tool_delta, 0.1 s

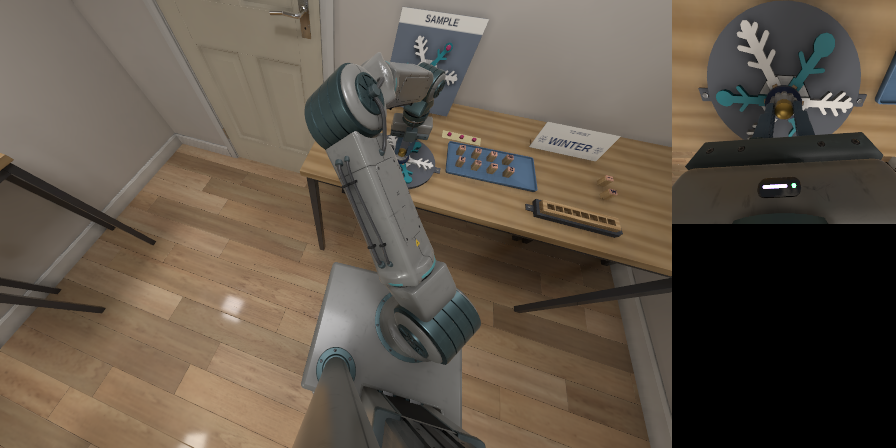R 223 556 559, 1 100 0, 98 -1 -19, 26. Base. Head 14 63. Camera 1408, 0 89 45, 100 0 0

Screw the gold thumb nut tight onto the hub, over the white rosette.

R499499502500500555475 B500500500
